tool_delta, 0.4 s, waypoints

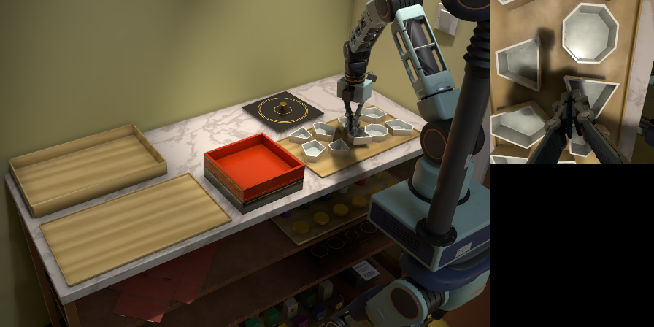R 366 959 1561, 7 100 -5, 78 -8 -62, 2. Base. Camera 1830, 0 58 82, 100 -1 0

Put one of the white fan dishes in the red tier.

R463491422500500499499 B500500500
